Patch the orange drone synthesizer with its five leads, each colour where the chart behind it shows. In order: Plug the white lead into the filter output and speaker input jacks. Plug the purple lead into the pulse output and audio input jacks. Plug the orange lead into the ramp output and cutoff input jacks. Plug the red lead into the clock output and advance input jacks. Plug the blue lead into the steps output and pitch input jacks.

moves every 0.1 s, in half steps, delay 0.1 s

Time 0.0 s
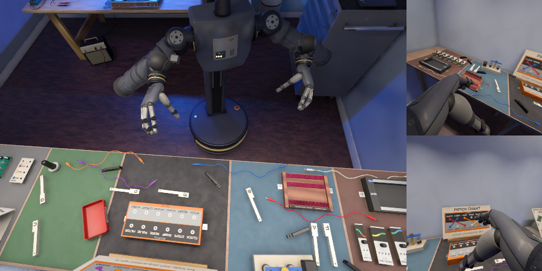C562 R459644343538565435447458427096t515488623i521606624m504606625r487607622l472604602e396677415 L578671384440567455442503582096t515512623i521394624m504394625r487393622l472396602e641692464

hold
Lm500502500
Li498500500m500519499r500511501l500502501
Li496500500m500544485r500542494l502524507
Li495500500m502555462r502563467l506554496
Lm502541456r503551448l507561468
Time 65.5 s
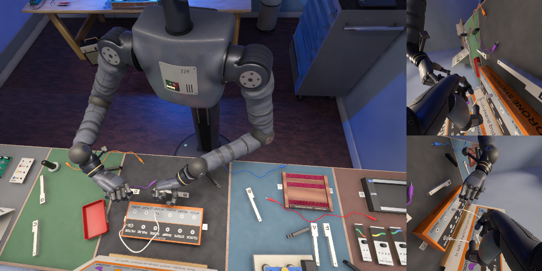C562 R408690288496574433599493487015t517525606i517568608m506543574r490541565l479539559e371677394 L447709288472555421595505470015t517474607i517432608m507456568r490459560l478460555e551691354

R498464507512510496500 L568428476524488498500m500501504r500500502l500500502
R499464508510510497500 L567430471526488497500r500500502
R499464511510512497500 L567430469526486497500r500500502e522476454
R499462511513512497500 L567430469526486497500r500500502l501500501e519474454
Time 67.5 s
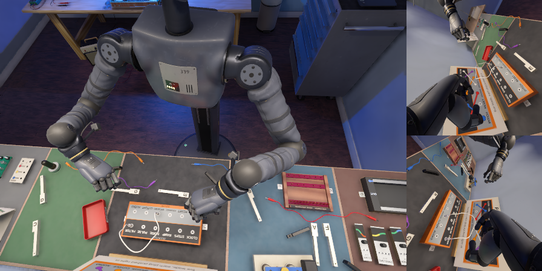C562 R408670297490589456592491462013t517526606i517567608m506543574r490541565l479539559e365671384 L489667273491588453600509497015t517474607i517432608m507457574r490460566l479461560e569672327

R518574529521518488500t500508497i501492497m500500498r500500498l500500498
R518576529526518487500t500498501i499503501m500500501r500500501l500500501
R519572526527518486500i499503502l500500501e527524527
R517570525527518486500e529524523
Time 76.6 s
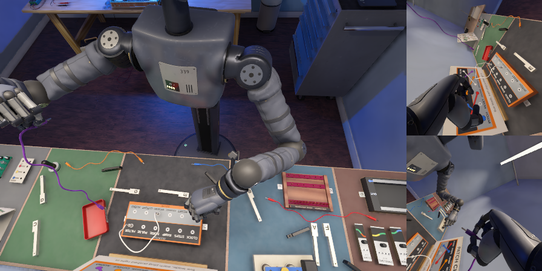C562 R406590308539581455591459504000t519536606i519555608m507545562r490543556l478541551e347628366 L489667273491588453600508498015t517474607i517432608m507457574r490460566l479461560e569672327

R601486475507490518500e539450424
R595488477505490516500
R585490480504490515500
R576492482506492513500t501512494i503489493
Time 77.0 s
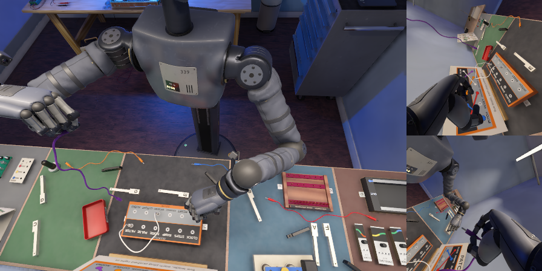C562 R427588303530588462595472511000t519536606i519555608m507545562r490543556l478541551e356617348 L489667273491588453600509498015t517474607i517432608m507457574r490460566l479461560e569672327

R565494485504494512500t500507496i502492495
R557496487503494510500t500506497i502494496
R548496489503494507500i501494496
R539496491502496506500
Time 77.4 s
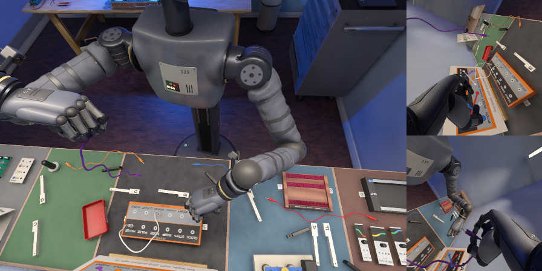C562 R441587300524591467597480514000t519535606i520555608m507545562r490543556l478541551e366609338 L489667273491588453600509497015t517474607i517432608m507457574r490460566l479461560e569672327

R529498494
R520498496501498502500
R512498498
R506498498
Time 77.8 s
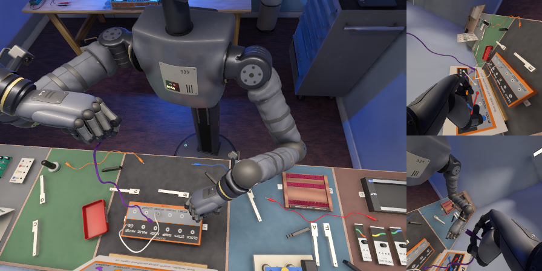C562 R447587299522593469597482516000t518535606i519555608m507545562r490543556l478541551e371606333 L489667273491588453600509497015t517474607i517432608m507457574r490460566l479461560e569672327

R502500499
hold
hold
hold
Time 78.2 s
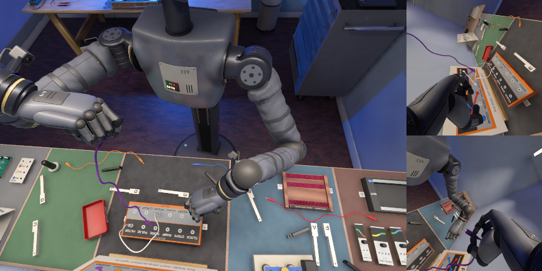C562 R447587298522592469597482516000t518535606i519555608m507545562r490543556l478541551e372606333 L489667273491588453600509497015t517474607i517432608m507457574r490460566l479461560e569672327

hold
L488502507493506501500
L476502515486512501500
L465504521480518504500
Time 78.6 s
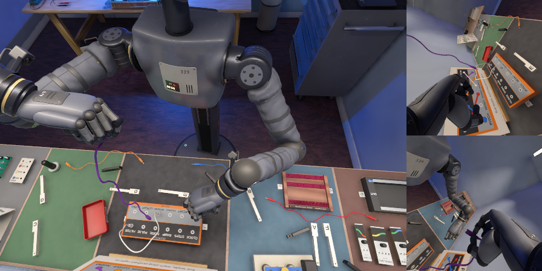C562 R447587298522592469597482516000t518535606i519555608m507545562r490543556l478541551e372606333 L487667274490586450599509494015t517474607i517432608m507457574r490460566l479461560e569672328

L461504522474522506500
L462506523471522506500
L465506521473522504500
L468506518473522504500e500512526
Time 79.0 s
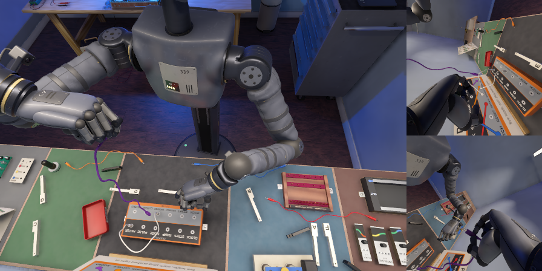C562 R447587298522592469597482516000t518535606i519555608m507545562r490543556l478541551e372606333 L479668278478575437597509477015t517474607i517432608m507457574r490460566l479461560e569675332

L470506517473524504500e501512527
L468506518471524506500e506508523
L468506518471522506500
L470506517473522504500
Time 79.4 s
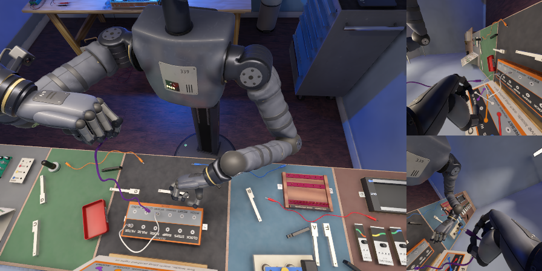C562 R447587298522592469597482516000t518535606i519555608m507545562r490543556l478541551e372606333 L471668281464559428591506459015t517474607i517432608m507457574r490460566l479461560e569677337

L470508517474524506500
L471508516474524506500
L470508517473522504500
L464506516473522504500
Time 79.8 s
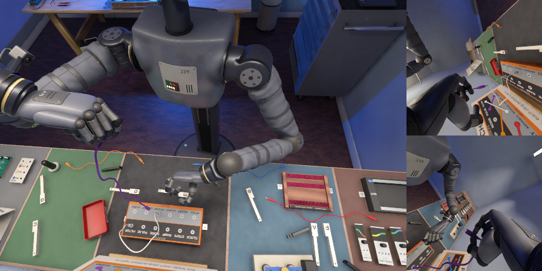C562 R447587298522592469597482516000t518535606i519555608m507545562r490543556l478541551e372606333 L464669284450543425583499444015t517474607i517432608m507457574r490460566l479461560e571677339

L463506515473522504500
L465508511475520505500e492500491
L467508506480518504500e488502489
L473506501487512503500
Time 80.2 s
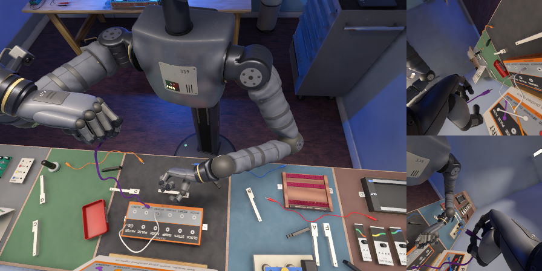C562 R447587298522592469597482516000t518535606i519555608m507545562r490543556l478541551e372606333 L456670287437527427574490433015t517474607i517432608m507457574r490460566l479461560e571677338

L479504496493506501500
L486502496
Rt499506497i501493496 L492502496
hold
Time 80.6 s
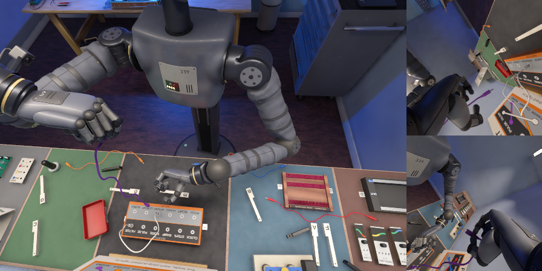C562 R447587298522592469597482516000t518535606i519555608m507545562r490543556l478541551e372606333 L452671287434523428571486431015t517474607i517432608m507457574r490460566l479461560e568677335

hold
hold
hold
hold
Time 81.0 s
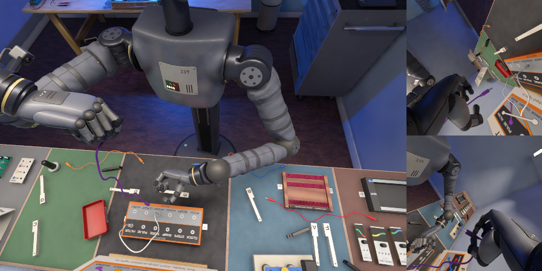C562 R447587298522592469597482516000t517535606i519555608m507545562r490543556l478541551e372606333 L452671286434523428571486431015t517474607i517432608m507457574r490460566l479461560e567678335

hold
hold
hold
hold
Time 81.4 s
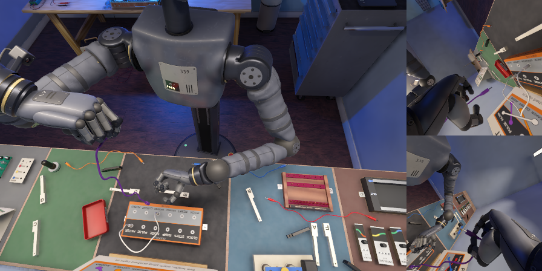C562 R447587298522592469597482516000t517535606i519555608m507545562r490543556l478541551e372606333 L452671286434523428571486431015t517474607i517432608m507457574r490460566l479461560e567678335

hold
hold
hold
hold
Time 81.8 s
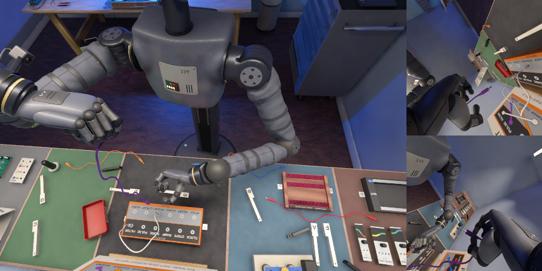C562 R447587298522592469597482516000t517535606i519555608m507545562r490543556l478541551e372606333 L452671286434523428571486431015t517474607i517432608m507457574r490460566l479461560e567678335

hold
hold
hold
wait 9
L496500501
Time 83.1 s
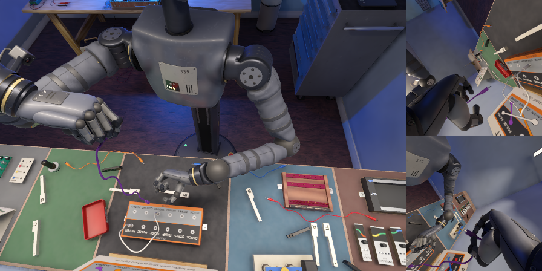C562 R447587298522592469597482516000t517535606i519555608m507545562r490543556l478541551e372606333 L452671286434523428571486431015t517474607i517432608m507457574r490460566l479461560e567678335

L477506498508500501500
L459514497518500500500
L448518496523500502500
L449518495521498501500
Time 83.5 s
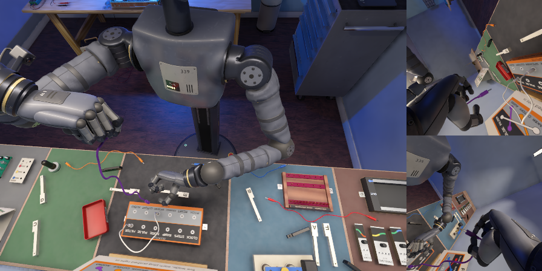C562 R447587299522592469597482516000t517535606i519555608m507545562r490543556l478541551e372606333 L446673286434529431571493430015t517474607i517432608m507457574r490460566l479461560e563679334

L461520490513498500500
L477520485t500496500i500504500
L489514486t500495500i500505500
L494506492i500505500
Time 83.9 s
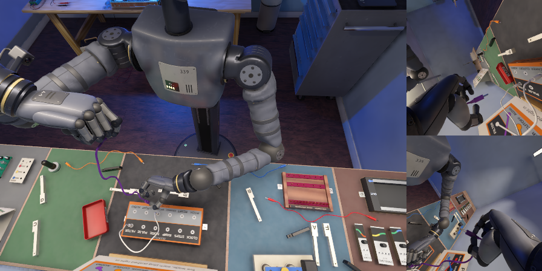C562 R447587299522592469597482516000t517535606i519555608m507545562r490543556l478541551e372606333 L438678283435534432572498430012t517472607i517434608m507457574r490460566l479461560e554682331

hold
Li500502500
Lt500502499i500502499
Lt500499498i501505498m500500499r500500499l500499499
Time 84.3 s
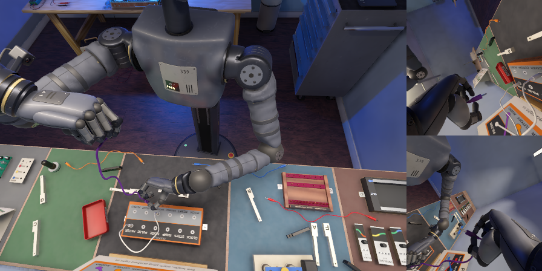C562 R447587298522592469597482516000t517535606i519555608m507545562r490543556l478541551e372606333 L438678283435534432571498430007t517469607i518438608m507457574r490460566l479461560e553682331

Lt500496500i501505500m500499500r500501500l501500500
hold
Lt500497501i500504501
Lt500497500i500505500
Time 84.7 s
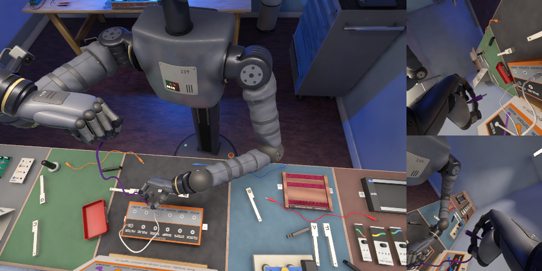C562 R447587298522592469597482516000t517535606i519555608m507545562r490543556l478541551e372606333 L438678283435534432572498430002t517466607i519442608m507456574r490460566l479461560e553682331

Lt500502500i500501500r500499500
Lt501499498i501502498m500500499r500499499l500500499
Lt501495496i501505496m500500497r500500497l500500497
Lt501493496i501506496r500500497
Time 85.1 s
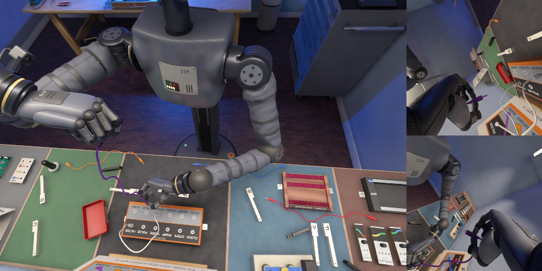C562 R447587298522592469597482516000t517535606i519555608m507545562r490543556l478541551e372606333 L438678283435534432572498430001t518466606i519445608m507456573r490460566l479461559e553682331

Lm500500497r500500497l501500497
Rt501506498 Lt500493497i501507497m500500497r500500497l501499497
Lm500500497r500500497
Lm500500497r500500497l500500498
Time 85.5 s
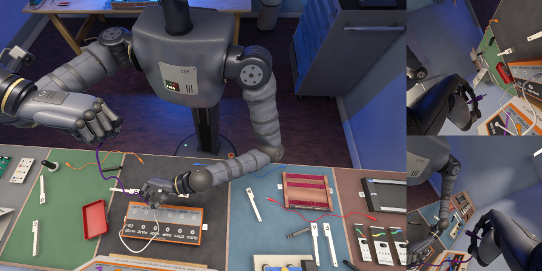C562 R447587298522592469597482516000t517535606i519555608m507545562r490543556l478541551e372606333 L438678283435534432572498430000t518465606i519445608m507456569r491460562l479461555e553682331

Lt500492497i501508496m500500497r500500497l500500498
hold
Lm500500497r499499498l500499498
R487516497497500500500 L497502500503502495500
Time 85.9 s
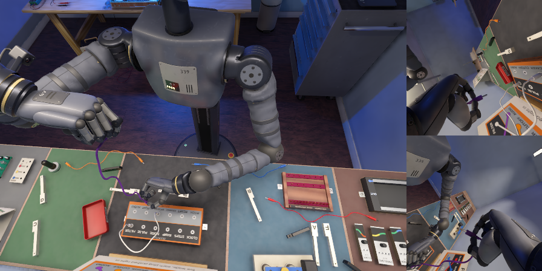C562 R447587298522592469597482516000t517535607i519555608m507545562r490543556l478541551e372606333 L438678283435534432572498430000t518465606i519445608m507456566r491460559l479460553e553682331

R471538490496500498500 L494506499507502487500
R454560481493502495500 L488510502511504478500i502508495m500499498r500499499l500499499e473494476
R441576478491502495500 L487512503513504471500
R437584479489502493500 L486512501513504469500
